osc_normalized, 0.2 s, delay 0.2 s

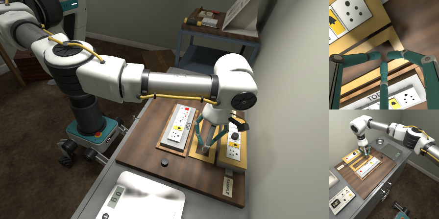R 749 -180 61, 0 0 -100, -84 -54 0, 14, tips 0 -13 200, 11 7 199, -11 6 200. Camera 720 -573 560, -23 69 -69, 93 37 6

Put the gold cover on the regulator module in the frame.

[-0.005, -0.002, -0.049, 0.000, 0.000, 0.000, 0.84, 0.000, 0.000, 0.000, 0.000, 0.000, 0.000, 0.000, 0.000, 0.000]
